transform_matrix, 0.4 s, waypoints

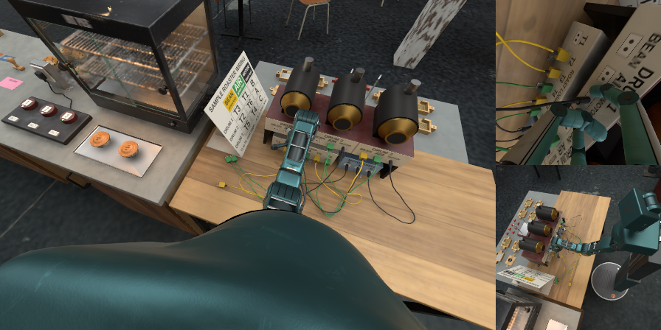R 656 -7 150, 66 -1 -75, 75 -1 66, 42, tips 0 29 104, 26 15 153, -25 15 153. Base. Head 19 60. Camera 92 22 852, 47 16 -87, 33 -94 0
matrix: 0.016 0.752 0.658 0.656 1.000 -0.011 -0.011 -0.007 -0.001 0.659 -0.753 0.150; gripper: 0.042; thumb: 0.000 0.029 0.104; index: 0.026 0.015 0.153; middle: -0.025 0.015 0.153
base: 0.000 0.000 0.000
head: 0.334 1.052

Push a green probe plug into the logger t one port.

matrix: 0.016 0.753 0.658 0.654 1.000 -0.011 -0.011 -0.006 -0.001 0.658 -0.753 0.155; thumb: 0.000 0.030 0.107; index: 0.026 0.015 0.152; middle: -0.026 0.015 0.152
